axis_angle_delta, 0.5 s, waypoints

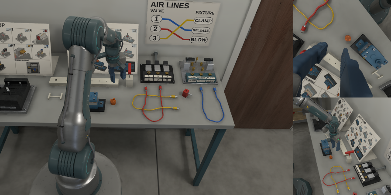R 575 62 1004, 0 0 -100, -68 73 -1, 40. Camera -329 -312 1928, 66 14 -73, 27 -96 6

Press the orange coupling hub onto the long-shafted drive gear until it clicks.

position: -4.5 1.0 -8.5; rotation: 0.00 0.05 1.00 8.5
